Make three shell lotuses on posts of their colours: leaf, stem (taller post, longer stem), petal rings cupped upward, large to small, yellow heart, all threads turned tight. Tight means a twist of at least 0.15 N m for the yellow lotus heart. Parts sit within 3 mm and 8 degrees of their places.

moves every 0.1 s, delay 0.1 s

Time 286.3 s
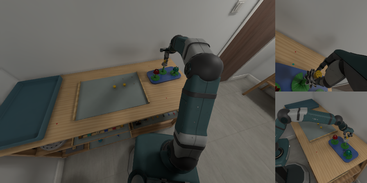C553 R559616422500600500511500599008t506529625i518559626m507544569e550546307

Rt508495500i498506500
Rt506495500
Rt498498500i505503500
Rt489502500i511499500
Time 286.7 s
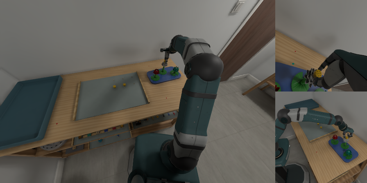C553 R560616422500600500511500599015t515524625i516564626m507544569e551546307

Rt485506500i514494500
Rt489508500i510492500
Rt497510500i503491499
Rt506512500i495488497
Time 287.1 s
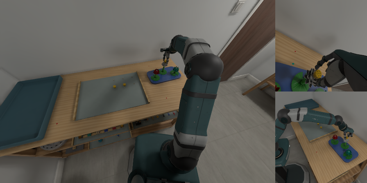C553 R560616422500600500511500599006t500530625i530558626m507544569e551546307

Rt511514499i492486496
Rt513508499i493490496
hold
Rt513507499i494490495
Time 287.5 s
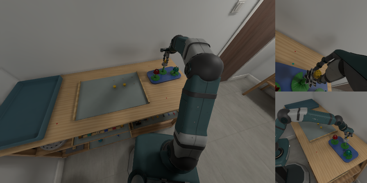C553 R560616422500600500511500599000t502534625i528555626m507544569e551546307

Rt513509498i494490495
Rt514510498
Rt515511497i494489495
Rt516511497i494489495
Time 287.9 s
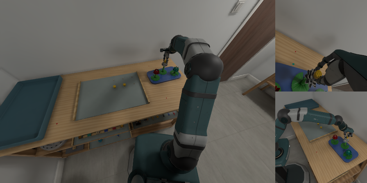C553 R560616422500600500511500599004t502532624i524557626m507544569e551546307

Rt517512497i495488495
hold
Rt512512497i500489496
Rt511505499i500496498
